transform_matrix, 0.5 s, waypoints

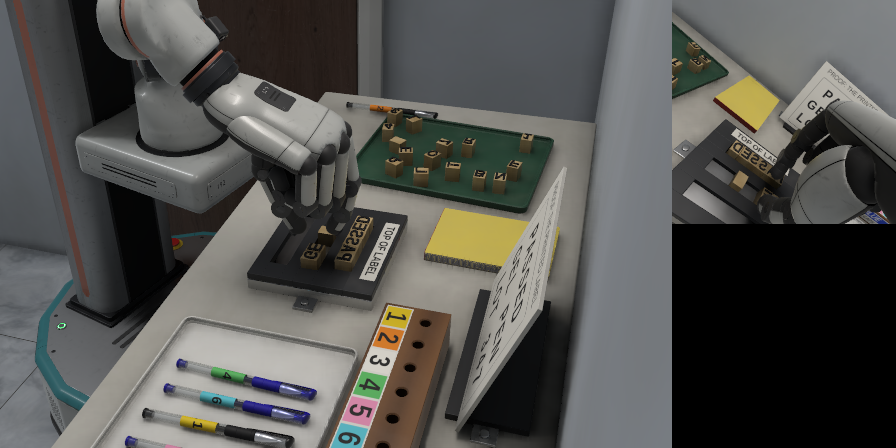R 573 -329 71, 11 2 -99, 95 30 12, 9, tips 29 41 177, 30 86 178, 7 57 90, -14 54 83, -30 54 78. Camera 1029 -981 598, -46 70 -55, 84 54 -2
matrix: -0.301 0.947 0.114 0.573 0.954 0.300 0.022 -0.329 -0.014 0.116 -0.993 0.071; gripper: 0.009; thumb: 0.029 0.041 0.177; index: 0.030 0.086 0.178; middle: 0.007 0.057 0.090; ring: -0.014 0.054 0.083; little: -0.030 0.054 0.078

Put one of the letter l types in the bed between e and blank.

matrix: -0.438 0.895 0.083 0.588 0.899 0.436 0.034 -0.134 -0.006 0.089 -0.996 0.081; thumb: 0.029 0.042 0.177
